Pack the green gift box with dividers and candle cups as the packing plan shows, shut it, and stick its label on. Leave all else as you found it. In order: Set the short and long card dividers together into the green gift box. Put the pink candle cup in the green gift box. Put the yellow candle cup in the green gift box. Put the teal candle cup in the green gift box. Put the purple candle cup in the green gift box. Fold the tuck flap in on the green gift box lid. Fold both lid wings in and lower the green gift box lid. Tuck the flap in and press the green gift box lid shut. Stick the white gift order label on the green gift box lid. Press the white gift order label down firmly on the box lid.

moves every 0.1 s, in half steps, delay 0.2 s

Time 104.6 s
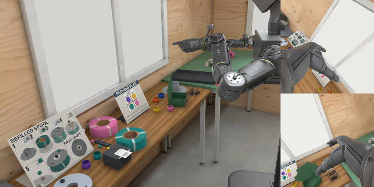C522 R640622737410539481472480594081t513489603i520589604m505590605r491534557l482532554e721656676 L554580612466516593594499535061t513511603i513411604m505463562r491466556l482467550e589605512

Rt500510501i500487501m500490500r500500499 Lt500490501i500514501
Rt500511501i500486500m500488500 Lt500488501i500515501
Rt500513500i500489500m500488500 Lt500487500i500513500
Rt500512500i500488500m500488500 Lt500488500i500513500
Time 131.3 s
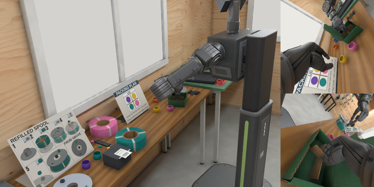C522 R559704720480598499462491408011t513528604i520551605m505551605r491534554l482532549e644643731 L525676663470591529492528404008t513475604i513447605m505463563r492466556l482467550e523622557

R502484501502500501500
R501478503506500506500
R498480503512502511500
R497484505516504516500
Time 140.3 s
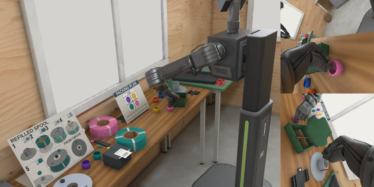C522 R591671740469591528405472486000t512534604i520541605m505541605r491534551l482534546e699620730 L546706691490597524409500459008t513475604i513447605m505463563r492466556l482467550e516627611

hold
hold
Lt500495500i500503500
hold
Lt500495500i500503500
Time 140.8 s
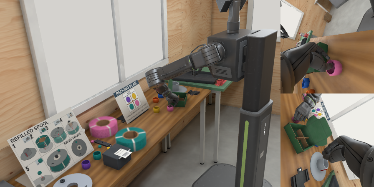C522 R591671740469591528405472486000t512534604i520541605m505541605r491534551l482534546e699620730 L546708691490597524409500459007t513475604i513447605m505463563r492466556l482467550e516627611

Lt500495500i500504500
hold
Lt500496500i501504500
Lt500495500i501504500
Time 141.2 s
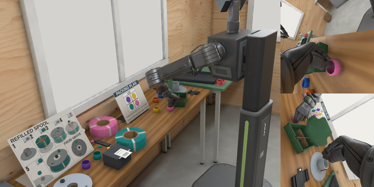C522 R591671740469591528405472486000t512534604i520541605m505541605r491534551l482534546e699620730 L546708691490597524409500459000t513468605i513452605m505463563r492466556l482467550e516627611

Lt500498499i500501499
Lt500494498i500505498m500500498r500500498l500500498
Lt501493497i501507497m500500497l501500498
Lr500500497l501500498
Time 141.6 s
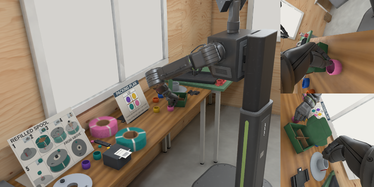C522 R591671740469591528405472486000t512534604i520541605m505541605r491534551l482534546e699620730 L546708691490597524409500459000t513466605i514453605m505463563r492466556l482467550e516627611

Lm500500497l501500498
Lr500500498
Lm500500497r500500498l500500498
hold
Lm500500497r500500498l500500498
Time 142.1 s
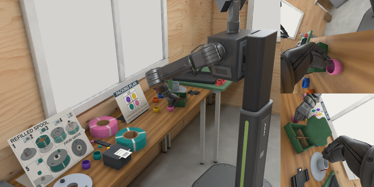C522 R591671740469591528405472486000t512534604i520541605m505541605r491534551l482534546e699620730 L546708691490597524409500459000t513466604i514454605m505463558r492466552l482467547e516627611

hold
L501488498
L501470498m500500499r500499499l500499499
L502446489
L501424478500496500500
L506414466499488502500
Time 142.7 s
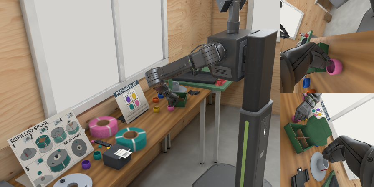C522 R591671740469591528405472486000t512534604i520541605m505541605r491534551l482534546e699620730 L546706691490597524409500459000t513466604i514454605m505463555r492466550l482467545e516626611

L516418463499478502500r500499499e472426465
L532436488500470500500
L548460537501464498500
L559482582499464497500
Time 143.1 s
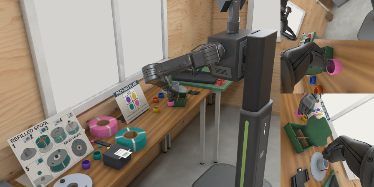C522 R591671740469591528405472486000t512534604i520541605m505541605r491534551l482534546e699620730 L547694687487596523411499454000t513466604i514454605m505463554r492465549l482466544e511617606

L564496613499464497500
L564504625501466498500
L562506628503466499500
L561506627503468499500
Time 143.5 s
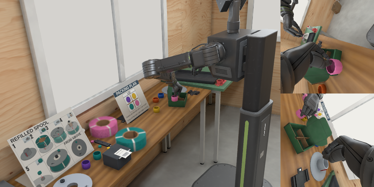C522 R591671740469591528405472487000t512534604i520541605m505541605r491534551l482534546e699620730 L555690696484597520421499439000t513466604i514454605m505463554r492465549l482466544e513615615

L556508622502468501500
L550506610502472501500
L541506588502478501500
L529504558503484499500
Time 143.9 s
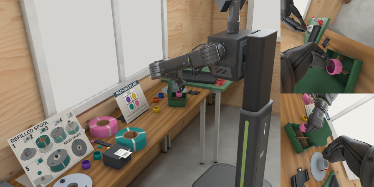C522 R592671740469591528405472487000t512534604i520541605m505541605r491534551l482534546e699620730 L564691716481597517433500426000t513466604i514454605m505463554r492465549l482466544e523623631

L516502532
hold
L502498504500498500500
L501498498
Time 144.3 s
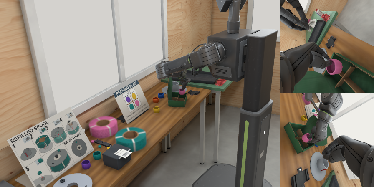C522 R592671740469591528405472487000t512534604i520541605m505541605r491534551l482534546e699620730 L569692728479597515441500419000t513466604i514454605m505463554r492465549l482466544e531627640

hold
hold
hold
hold
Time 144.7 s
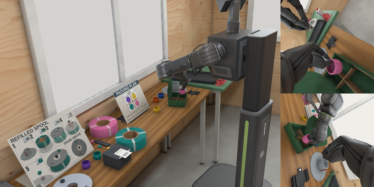C522 R592671740469591528405472486000t512534604i520541605m505541605r491534551l482534546e699620730 L570692729479597515441500419000t513466604i514454605m505463554r492465549l482466544e532627641

L499498497
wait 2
L497508498501500505500
L497520498502500508500
L497532498502500508500e511512504
L498542499e517516507
L499546497
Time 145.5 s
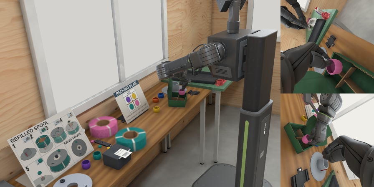C522 R592671740469591528405472486000t512534604i520541605m505541605r491534551l482534546e699620730 L569694729477596515441499419000t513466604i514454605m505463554r492465549l482466544e532627641

L500548496502500501500
L500544496
L499538497
L499530497
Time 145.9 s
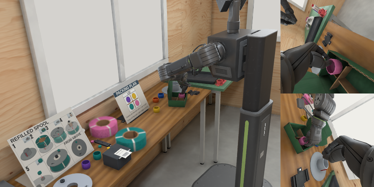C522 R592671740469591528405472486000t512534604i520541605m505541605r491534551l482534546e699620730 L569702729475596516441498419000t513466604i514454605m505463554r492465549l482466544e534630642

L501522498
hold
L502506497
hold
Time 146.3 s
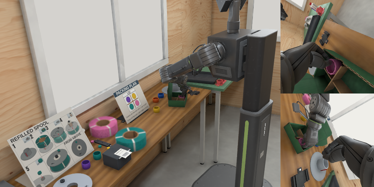C522 R592671740469591528405472486000t512534604i520541605m505541605r491534551l482534546e699620730 L569707729475595516441499419000t513466604i514454605m505463554r492465549l482466544e537633642

L499500497
hold
hold
Lt501495498i501505498
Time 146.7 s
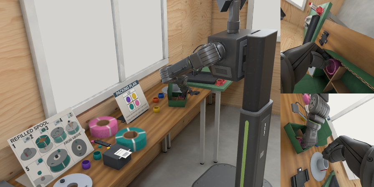C522 R592671740469591528405472486000t512534604i520541605m505541605r491534551l482534546e699620730 L569707729475595516441499419000t513466604i514454605m505463554r492465549l482466544e537634642

Lt500498500i500502500
Lt500501500i500499500
Lt500501500i500499500
Lt500502500i500498500
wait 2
Lt500502500m500500502r500501502l500501502
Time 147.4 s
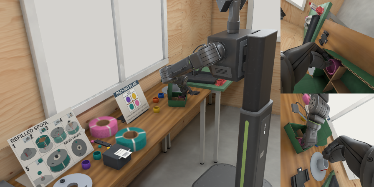C522 R592671740469591528405472486000t512534604i520541605m505541605r491534551l482534546e699620730 L569707729475595516441499419000t513468605i514452605m505463554r492465549l482466544e537634642

Lm500500503r500501504l500501503
Lm500500503r500501503
Lt500501500
Lm500500502r500500502l500500501
Ll500500501
L501494498t500503500i499497500m500500502l500500501
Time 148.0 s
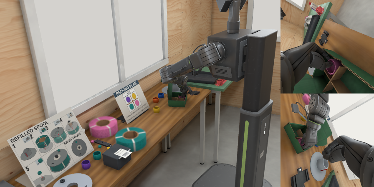C522 R592671740469591528405472486000t512534604i520541605m505541605r491534551l482534546e699620730 L569707729475595516441499419002t513471605i514451605m505463558r492466553l482467548e537634642

L501478498t500504500i499496500m500500502r500500502l501500501
L499458495l501500501
L493436480m500500502l500500501
L485424459502498501500l500500501
L470432427502496504500l500500501
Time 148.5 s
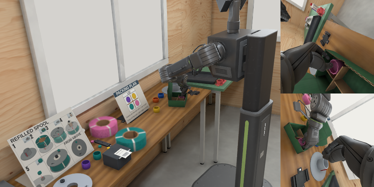C522 R592671740469591528405472486000t512534604i520541605m505541605r491534551l482534546e699620730 L569704729475595516441499419007t513474605i513447605m505463561r492466555l482467549e536633641

L459452398504494505500e429482411
L450468379503492506500
L447478368503492506500
L443482366503490506500
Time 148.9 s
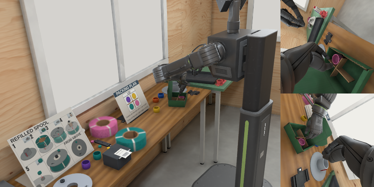C522 R591671740469591528405472486000t512534604i520541605m505541605r491534551l482534546e699620730 L564694718473595517443499418007t513474605i513447605m506463562r492466555l482467550e527629633

L439484366503490506500
L427490375503490506500
L412498389505490507500
L393514422505490507500
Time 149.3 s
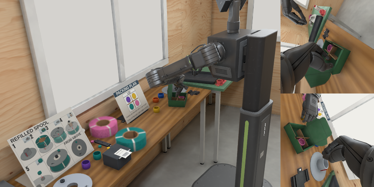C522 R591671740469591528405472486000t512534604i520541605m505541605r491534551l482534546e699620730 L554691697469593518448499415007t513474605i513447605m505463562r492466555l482467550e517628613

L381526454505488507500
L377536494505490507500e492482477
L385540519503490506500
L404536530503492506500
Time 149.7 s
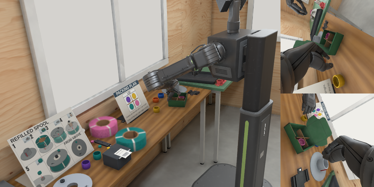C522 R591671740469591528405472486000t512534604i520541605m505541605r491534551l482534546e699620730 L538693686464591519452500412007t513474605i513447605m505463562r492466555l482467550e514625595

L428528528
L455516518
hold
hold
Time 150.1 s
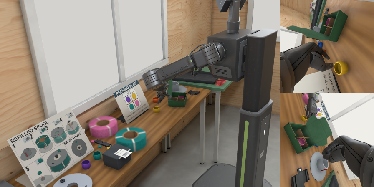C522 R591671740469591528405472487000t512534604i520541605m505541605r491534551l482534546e699620730 L523699691461590519456500410007t513474605i513447605m505463562r492466555l482467550e513624597

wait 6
L503500499
hold
hold
hold
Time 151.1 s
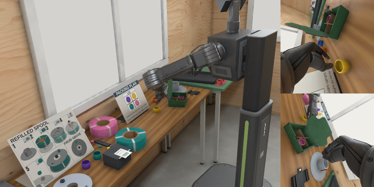C522 R591671740469591528405472486000t512534604i520541605m505541605r491534551l482534546e699620730 L521699691461590519456500410007t513474605i513447605m505463562r492466555l482467550e513624599

L501512498
L500524500
L500534500
L500538500
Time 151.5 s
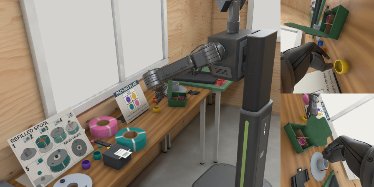C522 R591671740469591528405472486000t512534604i520541605m505541605r491534551l482534546e699620730 L521700691461590519456500410007t513474605i513447605m505463562r492466555l482467550e513624599

L501536498
L501530498
L501520498
hold
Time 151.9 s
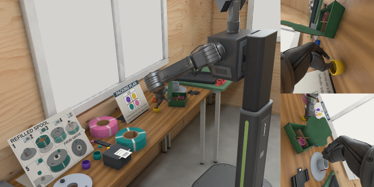C522 R591671740469591528405472486000t512534604i520541605m505541605r491534551l482534546e699620730 L521706692461590519456500410007t513474605i513447605m505463562r492466555l482467550e515628600

hold
hold
hold
Lt500497500i500503500
Lt500495500i501505500
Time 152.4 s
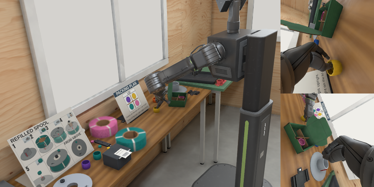C522 R591671740469591528405472486000t512534604i520541605m505541605r491534551l482534546e699620730 L521708692461590519456500410007t513474605i513447605m505463562r492466555l482467550e516629600

Lt500495500i501505500
Lt500495500i501505500
Lt500495500i500505500
Lt500495500i500505500
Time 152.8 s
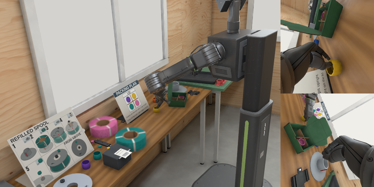C522 R591671740469591528405472486000t512534604i520541605m505541605r491534551l482534546e699620730 L521708692461590519456500410000t513470605i514452605m505463562r492466555l482467550e516630600

Lt500498499
Lt500494497i501506497m500500499r500500499l500500499
Lt501492497i502508497m500500497r500500497l500500498
Lt501490497i501508497l501500498
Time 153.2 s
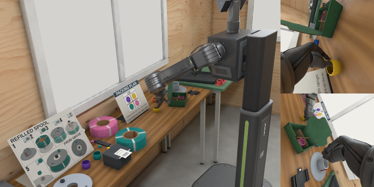C522 R591671740469591528405472486000t512534604i520541605m505541605r491534551l482534546e699620730 L521708692461590519456500410000t513468605i514454606m505463562r492466555l482467550e516629600

Lm500500497r500500498l501500498
Li501509497m500500497r500500498l501500498
Lt501492498r500500498l500500498
L501496498
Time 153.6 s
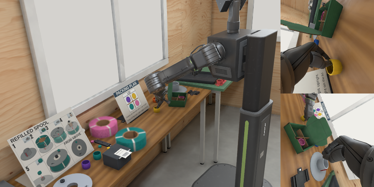C522 R591671740469591528405472486000t512534604i520541605m505541605r491534551l482534546e699620730 L521708692461590519456500410000t513466604i514455606m506463558r492466552l483467547e516630600

L501480498m500500498r500500498l500500498
L502460497
L514436487
L533424475500502500500
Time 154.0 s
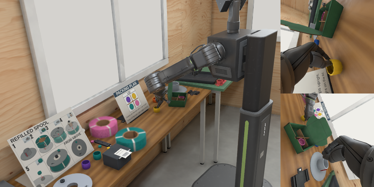C522 R591671740469591528405472486000t512534604i520541605m505541605r491534551l482534546e699620730 L521707692460590519456500410000t513467605i514455606m506463556r492466550l482467545e516629600

L561428454m500500499r499499499l500499500
L584442438500504500500e496488442
L602454427500506500500e503498442
L611462428500508500500e507506448
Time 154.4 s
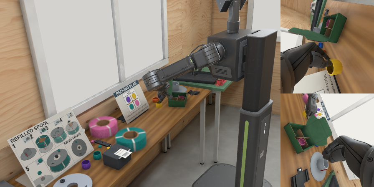C522 R591671740469591528405472486000t512534604i520541605m505541605r491534551l482534546e699620730 L527696688461590519456500410000t513467605i514455606m506463555r492466549l482466544e513625595

L617464445500508500500e509514473
L619468474501510498500
L601478526501510498500
L574490575501510498500
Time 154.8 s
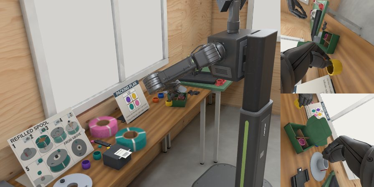C522 R591671740469591528405472486000t512534604i520541605m505541605r491534551l482534546e699620730 L544690677461590521452500412000t513467605i514455606m506463554r491465549l482466544e514625587

L546500609500508500500
L526506628500508500500
L513508634500506500500
L506508637500506500500
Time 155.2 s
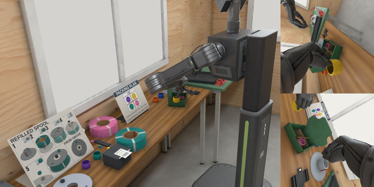C522 R591671740469591528405472487000t512534604i520541605m505541605r491534551l482534546e699620730 L555689688462590523448500415000t513467605i514455606m506463554r491465549l482466544e516630598

L504508638500506500500e533488627
L504508638502508501500
L503508635503508499500
L502508628503506499500
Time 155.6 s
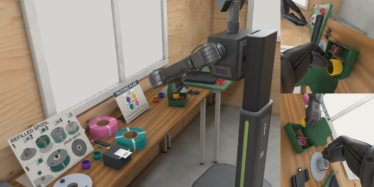C522 R591671740469591528405472487000t512534604i520541605m505541605r491534551l482534546e699620730 L557691710463590523445499417000t513467605i514455606m506463554r491465549l482466544e520631618

L502506605503504499500
L501504579
L500502548502502501500
hold
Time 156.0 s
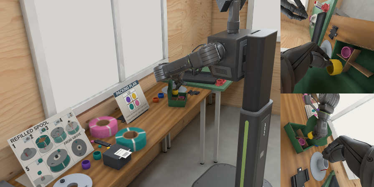C522 R592671740469591528405472487000t512534604i520541605m505541605r491534551l482534546e699620730 L557692730464590525442499419000t513467605i514455606m506463554r491465549l482466544e528628635

hold
hold
hold
hold
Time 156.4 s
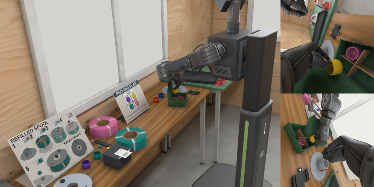C522 R592671740469591528405472486000t512534604i520541605m505541605r491534551l482534546e699620730 L557693734464590525442499419000t513467605i514455606m506463554r491465549l482466544e531627640

L500502496503508499500
L500508496504514500500
L499518495504518500500
L498528496503520502500
L499540497
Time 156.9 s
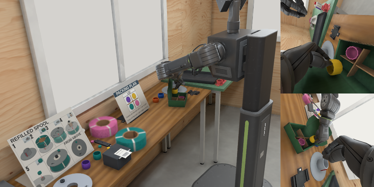C522 R592671740469591528405472486000t512534604i520541605m505541605r491534551l482534546e699620730 L557693735465590528438501422000t513467605i514455606m506463554r491465549l482466544e531627640

L499550497502508501500
L502552497
L502550497
L502542497
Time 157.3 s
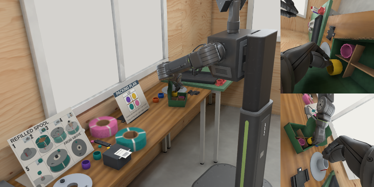C522 R591671740469591528405472486000t512534604i520541605m505541605r491534551l482534546e699620730 L557700735467589531432501426000t513467605i514455606m506463554r491465549l482466544e532628641

L501530498
L501518498
hold
L500502496
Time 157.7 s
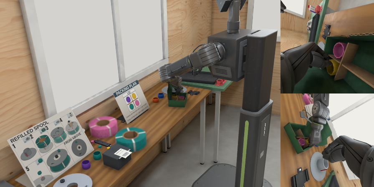C522 R592671740469591528405472486000t512534604i520541605m505541605r491534551l482534546e699620730 L557707735467589532432501426000t513467605i514455606m506463554r491465549l482466544e536632642

hold
hold
hold
Lt500493498i501506498
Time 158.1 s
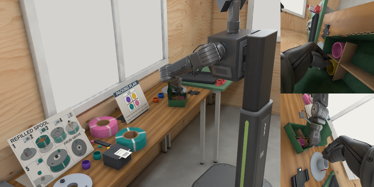C522 R592671740469591528405472486000t512534604i520541605m505541605r491534551l482534546e699620730 L557707734467589532432501426000t513467605i514455606m506463554r491465549l482466544e536632642

Lt500498499i500502499
Lt500501500i500499500
Lt500501500i500499500
Lt500502500i500498500
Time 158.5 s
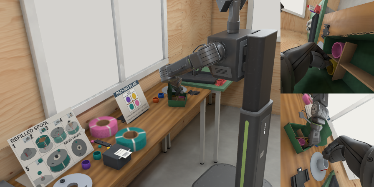C522 R592671740469591528405472486000t512534604i520541605m505541605r491534551l482534546e699620730 L557707734467589532432501426000t513467605i514454606m506463554r491465549l482466544e536632642

Lt500503500i500498500
Lt500504500i499496500
Lt500502500i499497500m500500502r500500502l500500501
Ll500500502
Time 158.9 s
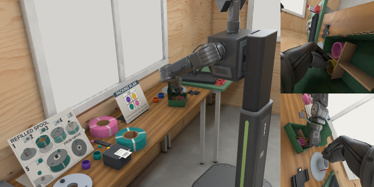C522 R592671740469591528405472486000t512534604i520541605m505541605r491534551l482534546e699620730 L557708734467589532432501426000t512470605i514452606m506463554r491465549l482466544e536632642

Lm500502504l500500503
Li500500499m500502504r500500502
hold
Lm500500502r500500502l500500501
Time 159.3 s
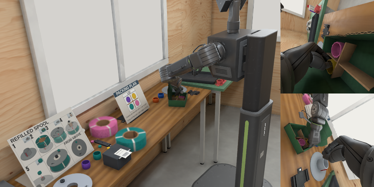C522 R592671740469591528405472486000t512534604i520541605m505541605r491534551l482534546e699620730 L557708734467589532432501426002t512472605i513450606m506464558r491465551l482466547e536632642

Li500500501m500500502l500500501
Lr500500502
Lm500499501
Lr500500502l501500501
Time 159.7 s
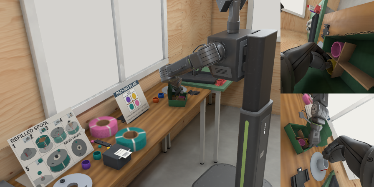C522 R592671740469591528405472486000t512534604i520541605m505541605r491534551l482534546e699620730 L557707734467589532432501426002t512472605i513450606m506465561r491465553l481466548e536632642

L499496497t500501499i500499499m500499501
L499478497t500503499i499496499
L500458496t500503500r500501501l500501501
L498434483500498500500e463468481
L496420463501496498500
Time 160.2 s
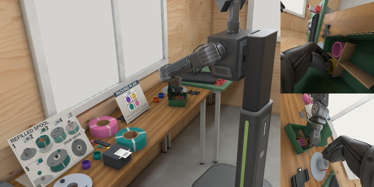C522 R592671740469591528405472486000t512534604i520541605m505541605r491534551l482534546e699620730 L557706734467589532432501426005t512473604i513449605m506464562r491465555l482466549e536632642

L487422430499490497500
L482432399499486497500
L479446377499482497500
L476454366500480496500
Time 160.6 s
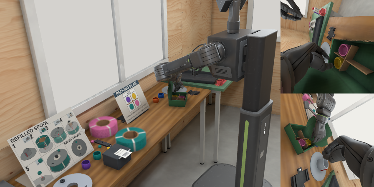C522 R592671740469591528405472486000t512534604i520541605m505541605r491534551l482534546e699620730 L556695728467589531435502424007t512475605i513447605m506464562r491466556l482467550e528628636

L476458361499480495500
L474458360499478495500
L471462361498478496500
L470464360498478496500e474478369
